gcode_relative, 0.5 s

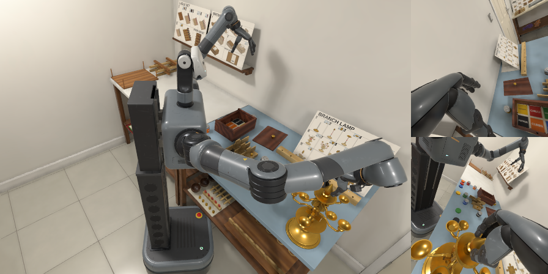R 565 -321 311, 0 1 -100, -24 97 1, 26, tips 17 26 123, 25 68 125, 6 68 125, -13 40 67. L 400 548 496, 1 0 -100, -98 20 -1, 96, tips 17 13 122, 29 -106 123, 6 -107 125, -18 -107 121. Base. Camera 40 -809 966, 10 77 -63, 100 -9 5

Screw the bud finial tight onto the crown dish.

T1 G91 G1 X0.5 Y-0.5 Z-0.1 A-0.2 B0.0 C8.5 S5.0
T1 M100 (thumb) 0.5 13.8 -2.8
T1 M100 (index) -0.8 -8.2 -0.8
T1 M100 (middle) 0.0 -7.9 -1.7
T1 M100 (ring) 0.1 -0.1 -5.0
